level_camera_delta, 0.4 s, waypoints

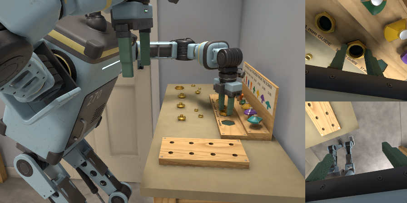R -35 95 501, 0 100 -1, -25 -1 -97, 110. L 278 359 883, 0 100 1, 38 1 -92, 40. Base. Camera 396, -1 33 94, 100 4 0

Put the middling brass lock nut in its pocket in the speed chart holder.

R500500500 L500507500500500500490 B500500500
